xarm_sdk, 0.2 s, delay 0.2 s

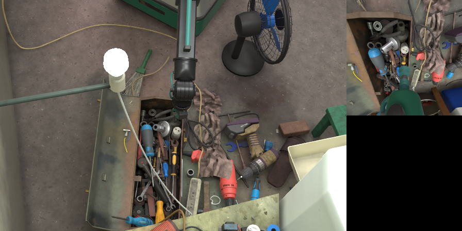R 744 409 232, 0 0 -100, -67 74 0, 40. Camera 1476 691 1757, -42 -18 -89, -52 85 7
arm.set_servo_cartesian([743.8, 408.7, 232.4, 179.9, -0.1, -137.8])
arm.set_gripper_position(850)

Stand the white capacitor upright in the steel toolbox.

finish()
